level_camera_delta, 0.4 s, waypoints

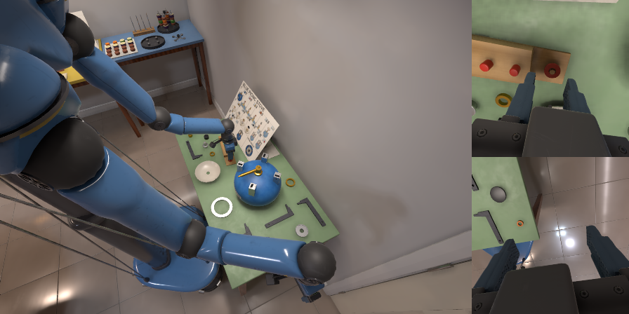R 146 718 91, 0 100 0, 40 0 -92, 94. L -76 978 742, 0 100 0, 26 0 -97, 41. Base. Camera 1046, -3 80 59, 100 4 0

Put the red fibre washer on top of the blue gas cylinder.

R500500500 L502542497500501500500 B500500500
